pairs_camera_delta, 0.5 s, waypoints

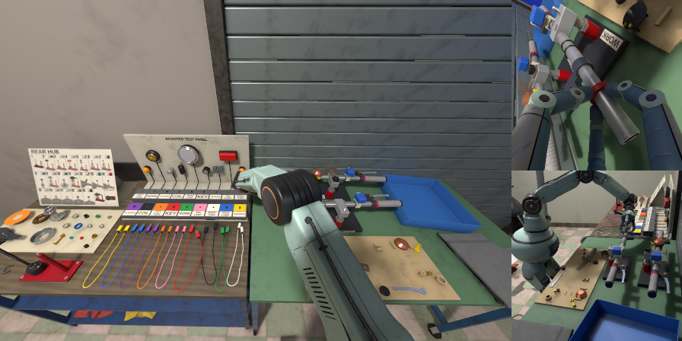R 158 148 778, 84 40 36, -54 66 52, 19, tips 0 -13 144, 17 10 146, -17 9 146. Base. Camera 739, 0 -77 -64

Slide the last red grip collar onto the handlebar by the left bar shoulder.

position x=+21 y=+2 z=+2 rotation rx=-0.1 ry=+0.4 rz=-0.2 grip=-13 thumb thumb_x=+0 thumb_y=-1 thumb_z=+0 index index_x=-6 index_y=-4 index_z=-2 middle middle_x=+7 middle_y=-3 middle_z=-2
